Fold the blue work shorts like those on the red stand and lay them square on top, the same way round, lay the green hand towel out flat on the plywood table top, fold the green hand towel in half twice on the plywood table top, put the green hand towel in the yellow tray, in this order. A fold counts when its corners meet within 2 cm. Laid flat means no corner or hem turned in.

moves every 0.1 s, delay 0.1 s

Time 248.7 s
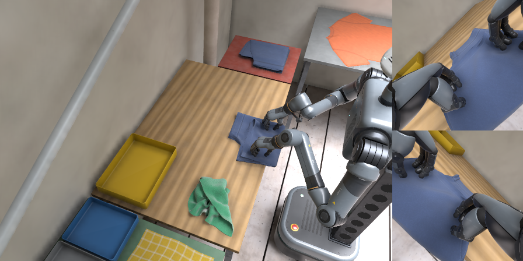C549 R599802518500600500402499517019t517531623i525568625m506566624r486561621e699779556 L581802479499600501586501448026t517474624i525433625m506432625r486432621e633785386

Li500499500
hold
R501503500 L501503500
R501502500
R501501500 L500502500
R501500500 L500501499t500504500
R499500499 L499501499
R497500499 L497502498i500500499
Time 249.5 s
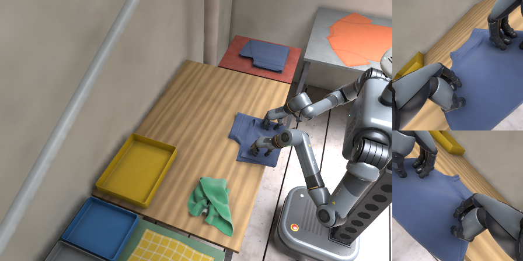C549 R599802518500600500402500517020t517531623i525568625m506566624r486561621e699779556 L581801478500600501586501448027t517475624i525432625m506431625r486432621e633785387

R496501499 L496502498
R495501499 L496501497t500501500m500500501
R495501499 L496501497
R495501499 L495502498i500499501
R495500499 L495502498t500499501
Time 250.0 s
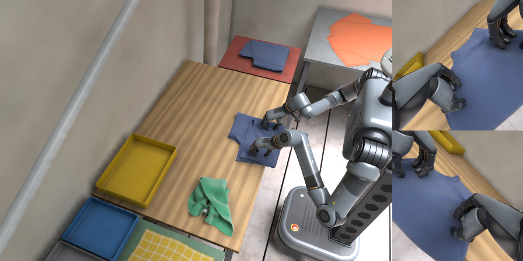C549 R598802518500600500402500517021t517529623i525567625m506565624r486561621e697779556 L580801478500600501586501448028t517477624i525433624m506432625r486432621e633785386

R495501499 L495501498m500500499
R495501499 L495501498t499498500
R496501499 L496502498m500499499
R497501500 L496502498t499498499i500498500
R497501500 Lt500498499
